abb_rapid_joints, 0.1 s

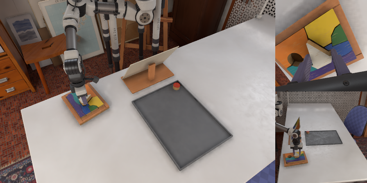R joints 104 105 -107 97 -76 72 -100, 517 -450 69, 0 0 -100, 100 -3 0, 44. Torso joints 576. Base. Camera 1191 -417 852, -60 24 -77, 38 93 -1
MoveAbsJ [104.5,104.9,-106.6,97.2,-76.4,72.1,-99.8], vmax, fine, tool0;
g_MoveTo 43.7;
Set_torso [576.3];
Set_base [0.0,0.0,0.0];

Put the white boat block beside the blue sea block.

MoveAbsJ [104.2,104.9,-107.1,97.5,-77.2,71.9,-99.6], vmax, fine, tool0;
g_MoveTo 33.6;
Set_base [0.0,-0.1,0.0];
